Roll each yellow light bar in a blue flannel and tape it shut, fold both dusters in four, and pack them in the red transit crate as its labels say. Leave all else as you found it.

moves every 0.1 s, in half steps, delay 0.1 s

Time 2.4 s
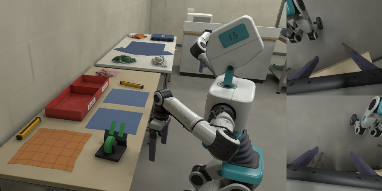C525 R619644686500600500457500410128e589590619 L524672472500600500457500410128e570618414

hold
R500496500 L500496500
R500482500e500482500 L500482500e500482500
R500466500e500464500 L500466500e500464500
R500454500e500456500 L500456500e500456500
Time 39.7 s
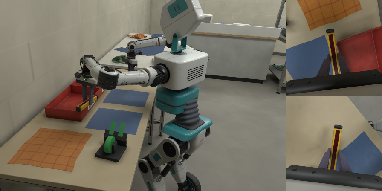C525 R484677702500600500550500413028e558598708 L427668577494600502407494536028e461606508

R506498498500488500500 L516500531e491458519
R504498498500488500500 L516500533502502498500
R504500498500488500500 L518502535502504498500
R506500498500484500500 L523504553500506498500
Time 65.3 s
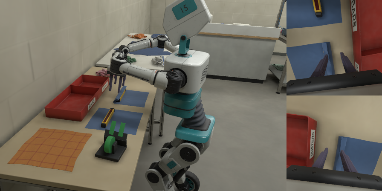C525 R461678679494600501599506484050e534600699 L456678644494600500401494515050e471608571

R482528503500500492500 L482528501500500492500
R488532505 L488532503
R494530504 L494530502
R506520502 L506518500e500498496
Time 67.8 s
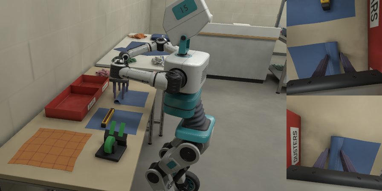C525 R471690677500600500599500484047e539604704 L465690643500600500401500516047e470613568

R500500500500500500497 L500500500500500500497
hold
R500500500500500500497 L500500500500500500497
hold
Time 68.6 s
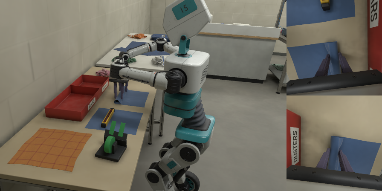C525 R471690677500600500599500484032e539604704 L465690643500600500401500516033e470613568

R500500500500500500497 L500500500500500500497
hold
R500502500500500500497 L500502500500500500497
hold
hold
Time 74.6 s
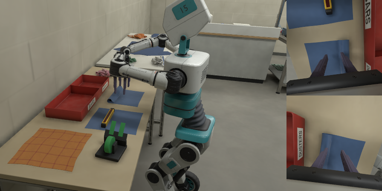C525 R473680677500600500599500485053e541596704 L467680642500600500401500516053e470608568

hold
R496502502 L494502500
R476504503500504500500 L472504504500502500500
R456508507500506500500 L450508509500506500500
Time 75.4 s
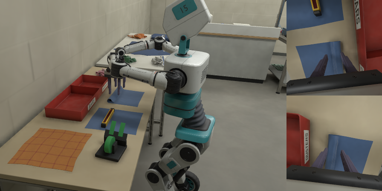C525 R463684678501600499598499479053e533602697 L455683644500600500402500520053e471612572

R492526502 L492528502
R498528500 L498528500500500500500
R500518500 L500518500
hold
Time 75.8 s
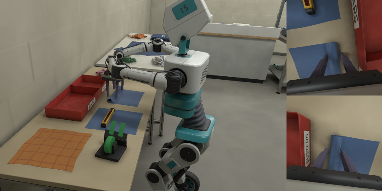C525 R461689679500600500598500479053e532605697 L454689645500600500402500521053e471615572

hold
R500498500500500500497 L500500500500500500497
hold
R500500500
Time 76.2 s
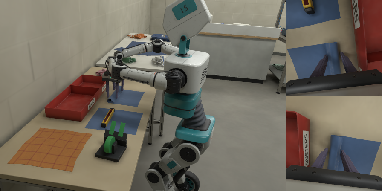C525 R461689679500600500598500479053e532605697 L453690645500600500402500521053e471615572

hold
R500500500500500500497 L500500500500500500497
hold
R500500500500500500497 L500500500500500500497
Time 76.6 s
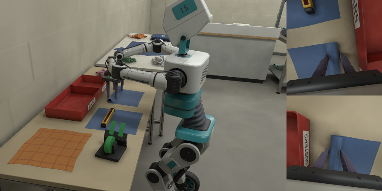C525 R461689679500600500598500479047e532605697 L453690645500600500402500521047e471615572

hold
R500500500500500500497 L500500500500500500497
hold
R500500500500500500497 L500500500500500500497
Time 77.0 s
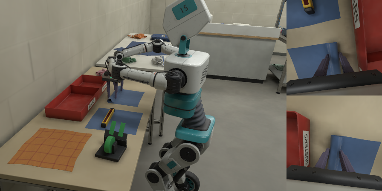C525 R461689679500600500598500479041e532605697 L453690645500600500402500521041e471615572

hold
R500500500500500500497 L500500500500500500497
hold
R500500500500500500497 L500500500500500500497
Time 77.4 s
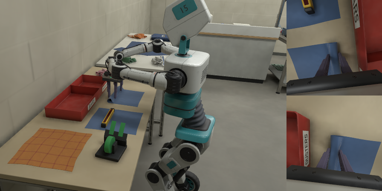C525 R461689679500600500598500479035e532605697 L453690645500600500402500521035e471615572

hold
R500500500500500500497 L500500500500500500497
Re500494498
R500502500500500500497 L500500500500500500497
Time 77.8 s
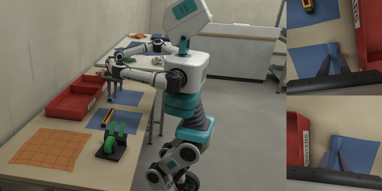C525 R461689679500600500598500479031e532604697 L453689645500600500402500521031e471615572

hold
hold
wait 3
R502502502503500514500 L502500500503500514500e493484488
R502500502506498528500 L506498500506498528500
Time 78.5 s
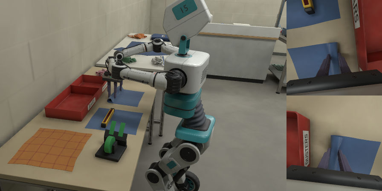C525 R461689679496600501598504479031e534602698 L454689645496600501402496521031e471614571

R504500502506498534500 L508498500506498534500
R504502500506498532500 L508500498506498532500
R504502502506498532500 L508500498506498532500e500476494
R504502502506498532500 L508500500506498532500e504476504
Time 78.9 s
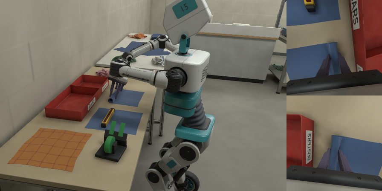C525 R462689679471596506594529482031e544598707 L455689644471595506406470518031e470608567

R504502502506498532500 L508500500504496530500e507484510
R504502502506498532500e533494522 L508500498504496530500e509486517
R504504502506498532500 L508500498504498532500
R504504502506498532500 L508502500504498532500
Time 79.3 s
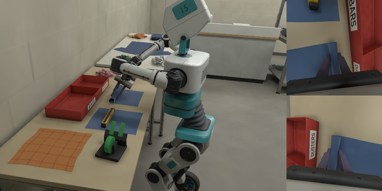C525 R463688678449585509584552486031e552598713 L457689644448585509416447515031e472605571

R504504502506498532500 L508502500506498530500
R504504500504498532500 L508502500506498530500
R504504500504500532500 L506502500504498532500
R506506500506500532500 L506504500504500532500
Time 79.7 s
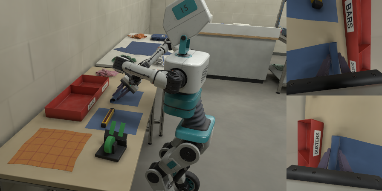C525 R464689678429570511569572489031e559607718 L459689644429569511432428511031e475606578

R506506500506500534500 L506504500504500532500
R506504500504500530500 L506504500504500528500e527514540
R504504500501500518500e512532503 L504506500503500516500
L502506500500500504500
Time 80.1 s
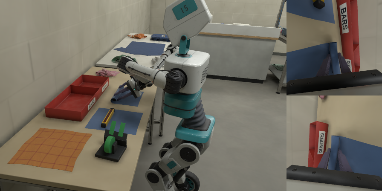C525 R466688678416553513552585492031e564618721 L460688644416552513448415508031e480609586

hold
L500508500
hold
R498502500 L500502500
R498496500 L500498500
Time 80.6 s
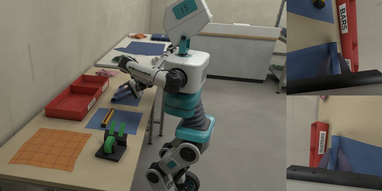C525 R466688678416553513552585492031e564618721 L460688643416552513448415508031e480609586

R500496500
R502496500500500500504 L502496500500500500504
hold
R502498500 L504498500
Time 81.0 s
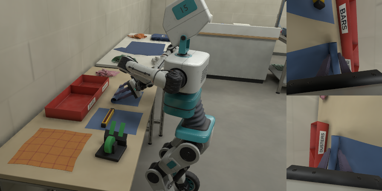C525 R466688678416553513553585492031e565617721 L460688643416553513448415508031e480608586

R506500500 L506500500
R510500499 L508500500
R510500499 L510500499
R510500497 L510500497
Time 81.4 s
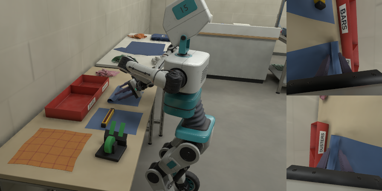C525 R468688678416553513552585492035e566617721 L462688643416553513448415508035e481609586

R510500497 L510502497
R512500499 L512500499
R514500499500500500503 L516498499500500500503
R516498497500500500506 L518498497500500500506
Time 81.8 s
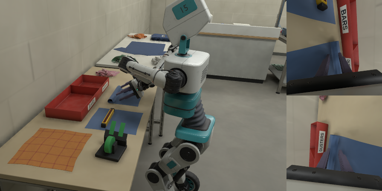C525 R470687677416553513552585492035e567618722 L465688643416553513448415508035e481609587

R518496497 L518496497
R518492499500500500507 L516492497500500498508
R516480497 L514480497
R510472499500500498505 L510472497500500498505
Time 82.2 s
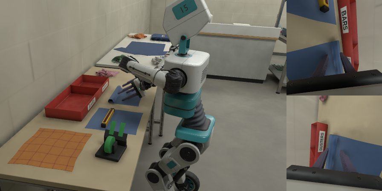C525 R474685677416553513552585492048e571617723 L469685642416553513447415508048e482608588

R504472500500502492500e500466500 L504472500500500494500e498490494
R500478500499502486500e492458496 L500478500497500486500e489476481
R496490500497500476500e483454491 L494488498495500476500
R492498500496500468500e477446489 L492498500494500470500
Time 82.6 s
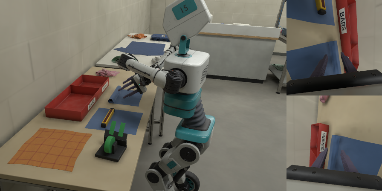C525 R474680677423562513561578490053e569609722 L469680642423562512439422510052e479603583

R490502501494500466500e469442482 L490502503496500466500
R490504501494500466500 L490502503496500464500
R492504502494500464500 L490502501496500464500
R492502500494500464500 L492504500494500466500
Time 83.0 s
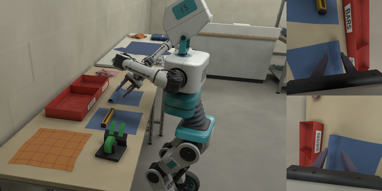C525 R472681677441580510579559488053e562597718 L467681642442581509420441513052e473602573

R492500500494500464500 L492502500494500466500
R494500500494500464500 L492500502496500466500
R494500500494500464500 L492500502496500466500
R494502500494500464500 L492500500494500466500
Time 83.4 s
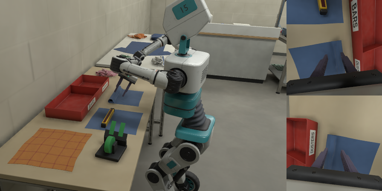C525 R470681678465593506592535486053e553592712 L465681643465593505408465515052e470604568

R494500500496500466500 L492500500494500466500
R496500500496500466500 L492500500496500464500
R496498500494500464500 L494498500496500464500
R494498498494500468500e447514457 L494496500494500468500
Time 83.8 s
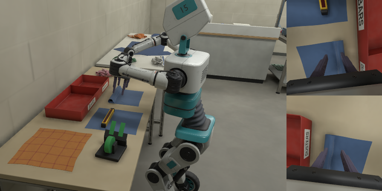C525 R469680678491600501598509485053e542594704 L463681643492600501402492515052e470609567

R496498498497500480500 L496498502497500482500
L500500500
hold
hold
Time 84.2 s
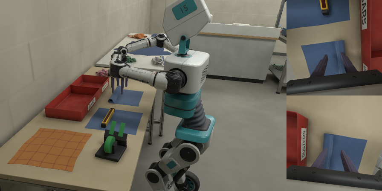C525 R469680677500600500599499485053e538595700 L463680643500600500401500515052e470610568

L498500500
hold
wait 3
R478506503 L476506503
R458512507 L456512507
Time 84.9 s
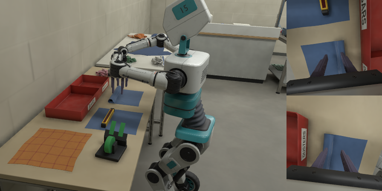C525 R468680678500600500599500485053e537596700 L462680643500600500401500516052e470611569

R458518507 L458518507
R470520504 L470518506
R484522503 L486520503e503506510
R494524502 L496524500e500506502
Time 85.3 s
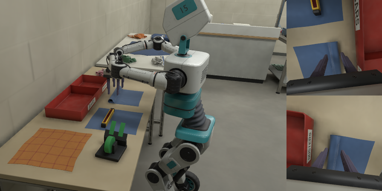C525 R460684679500600500599499485053e531601695 L454684644500600500401500515052e471613571

R498524500 L498524500e500506500
R500524500 L500524500500500500500e500510500
R500516500 L500514500
hold
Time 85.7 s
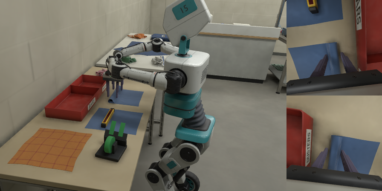C525 R460689679500600500599500485053e531604695 L454689644500600500401500516052e471615572

L500500500
R500500500500500500497 L500500500500500500497
hold
hold
hold
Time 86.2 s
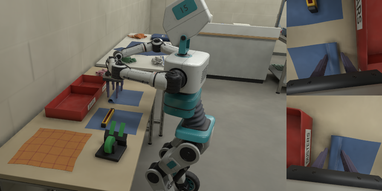C525 R460690679500600500599500485049e531604695 L454689644500600500401500516049e471615572

R500500500500500500497 L500500500500500500497
hold
R500500500500500500497 L500500500500500500497
hold
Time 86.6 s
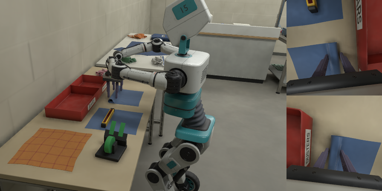C525 R460690679500600500599500485043e531604695 L454689644500600500401500516043e471615572

R500500500500500500497 L500500500500500500497
hold
R500498500500500500497 L500500500500500500497
hold
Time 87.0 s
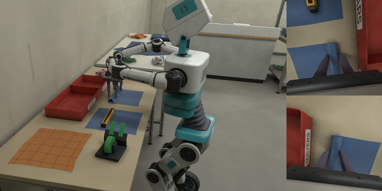C525 R460689679500600500599500485037e531604695 L454689644500600500401500516037e471615572

R500500500500500500497 L500500500500500500497
hold
R500500500500500500497 L500500500500500500497
R500500500
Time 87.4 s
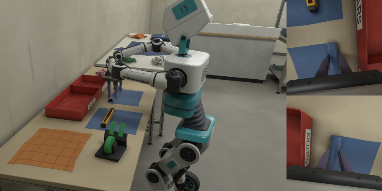C525 R460689679500600500599500485032e531604695 L454689644500600500401500516032e471615572

R500500500500500500497 L500500500500500500497
hold
R500502500500500502497 L500502500500500502497
R502502502503500514500 L502502500503500514500
R504500502506500528500e543468541 L504500500504500526500
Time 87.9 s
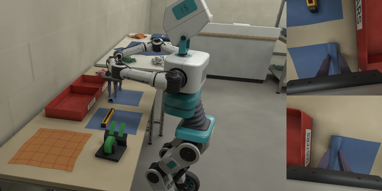C525 R460689679496600501599504485031e533602697 L454689644495600501401495516031e471614570

R506500500506500534500 L504500500504500532500
R506500500504500532500 L504500500504500534500
R506498500504500532500 L506498498506500532500
R506500500504500532500 L506500498506500532497
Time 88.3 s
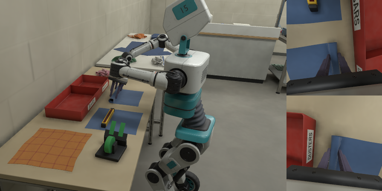C525 R461689679471596505594530485031e543596706 L456688644471596505406470515031e470610567

R506500500504500532500 L506500498504500532500
R506500500506500532500e538512532 L506500500504500532500e509482515
R506500502506500532500 L504500500504500532500
R506500502504500532500 L504500500504500530500
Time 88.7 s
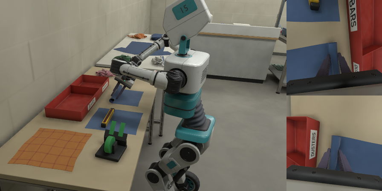C525 R463688679448585509584552487031e552597713 L457688644448585508416447514031e471607570

R504502500504500532500 L506500498504500530497
R504500500506500532500 L506500498506500532500
R506500500506500532500 L506500500506498532500
R504500500506500532500 L506500500504498532500
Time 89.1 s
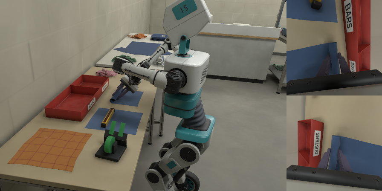C525 R464688678429570511569572489031e559607718 L458688644429569512431428511031e474608577

R504500500506500534500 L506500500504500532500
R504500500506500532503 L506500500504500530503e524512539
R504500500503498520500 L504500500503500518500
R500500500
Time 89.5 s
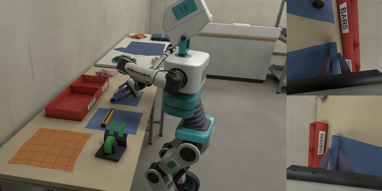C525 R465688678417554514553584491031e563617721 L460688644417554513447416509031e478610583

R498498500 L500498500
R498500500500500496503 L500500498498500496503
R502502500499500484500 L502500498497500484500
R506504500496500470503e479444491 L508504498496500470503e489494483
